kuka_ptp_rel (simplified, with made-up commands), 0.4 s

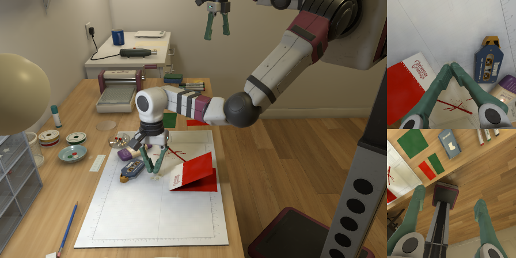R joints 85 -2 35 -164 114 -153, 542 29 323, 0 0 -100, 0 -100 0, 100. L joints 11 43 76 36 -93 116, 361 527 43, -7 10 -99, 85 53 0, 0. Torso joints 778. Camera -207 948 585, 60 -62 -51, -72 -69 0

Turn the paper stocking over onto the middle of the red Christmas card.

R: PTP_REL {A1 -0.10, A2 0.12, A3 0.06, A4 0.05, A5 0.00, A6 -0.10}
L: PTP_REL {A1 0.00, A2 -0.15, A3 -5.01, A4 4.91, A5 6.17, A6 -3.77}
L: GRIP(0.3)
